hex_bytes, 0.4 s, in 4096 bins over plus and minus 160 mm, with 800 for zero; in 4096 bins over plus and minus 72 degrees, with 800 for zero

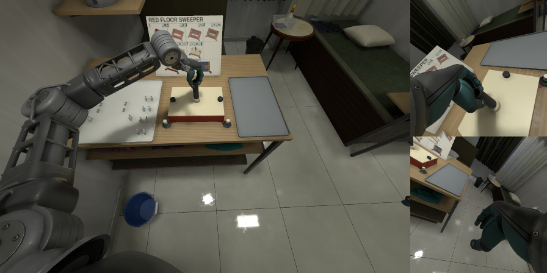R 498 366 -10, 0 100 0, 20 0 98, 36, tips 15 21 124, 24 72 126, 6 72 125, -10 41 66. L -47 434 514, -1 100 0, -60 0 -80, 19, tips 16 -31 123, 24 -65 125, 6 -64 125, -10 -40 60. Base. Head 29 61. Camera 1443, 0 88 48, 100 0 0

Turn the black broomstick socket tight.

8008008008008008009F58008008008008008008008008008008008007F17FA80A7FE7FDC58F557F583A8207F97E880D7F67EF80F8007EF7E4800800800800800
